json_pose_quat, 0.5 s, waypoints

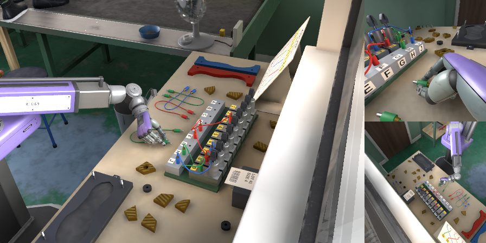R 592 330 11, 70 9 -70, 20 -98 7, 0, tips 19 38 121, 16 62 122, 7 34 82, -8 30 74, -17 31 65. Base. Camera 1142 -647 962, -34 71 -61, 92 40 -4
{"arm": {"position": [0.592, 0.330, 0.011], "rotation": [0.007, -0.917, -0.104, -0.385], "gripper": 0.000, "thumb": [0.019, 0.038, 0.121], "index": [0.016, 0.062, 0.122], "middle": [0.007, 0.034, 0.082], "ring": [-0.008, 0.030, 0.074], "little": [-0.017, 0.031, 0.065]}, "base": [0.000, 0.000, 0.000]}

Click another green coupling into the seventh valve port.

{"arm": {"position": [0.598, 0.328, 0.034], "rotation": [0.035, -0.923, -0.153, -0.352], "thumb": [0.016, 0.043, 0.120], "index": [0.016, 0.056, 0.121], "middle": [0.007, 0.032, 0.075], "ring": [-0.008, 0.028, 0.067], "little": [-0.016, 0.030, 0.060]}}
